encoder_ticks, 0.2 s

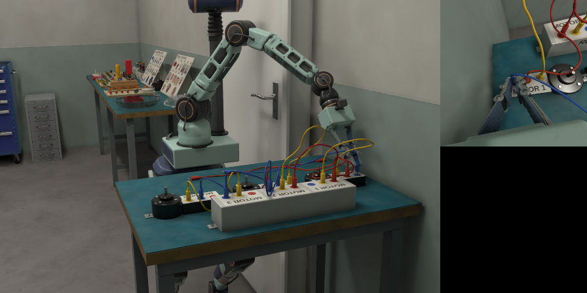R joints -40 32 -1 91 -42 30 65, 617 352 894, 62 6 -78, 11 -99 1, 11. Torso joints 218. Base. Camera 1827 -480 1333, -92 30 -26, 32 95 -2
1598,2416,2037,3086,1569,2385,2786,11,218,0,0,2048

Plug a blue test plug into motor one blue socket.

1595,2427,2032,3089,1565,2373,2794,0,218,0,0,2048
